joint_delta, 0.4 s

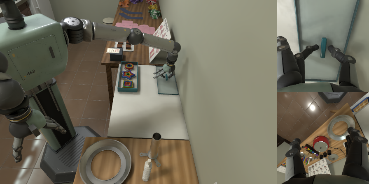R joints 145 39 -126 122 -70 36 76, 439 -204 356, 0 0 -100, 0 100 0, 126, tips 0 -75 145, 23 74 147, 0 74 147, -23 74 147. L joints 72 59 -100 24 -71 8 -84, 422 763 33, -11 15 -98, 80 60 0, 25, tips 0 24 144, 23 -98 133, 0 -19 146, -23 -100 131. Torso joints 771. Base. Camera 860 -241 896, -41 58 -70, 79 61 5

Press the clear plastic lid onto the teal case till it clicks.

L500500500500500500500493t500496500i500496496m500502500r500498498 B500500500
